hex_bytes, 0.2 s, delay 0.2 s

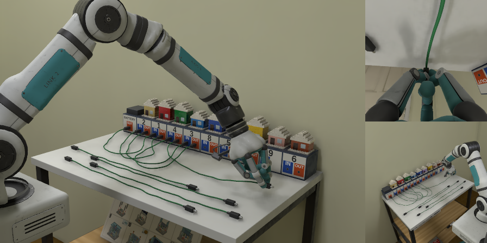R 230 467 1077, 46 85 -26, 89 -43 18, 17, tips 0 14 126, -14 9 108, 9 7 142, 16 -19 82, -9 -6 143. Base. Camera 504, 0 27 96, 100 -2 0

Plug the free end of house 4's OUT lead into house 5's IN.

98B8717B0710944578DBB800800800800800800800800800800800800800800800800800800
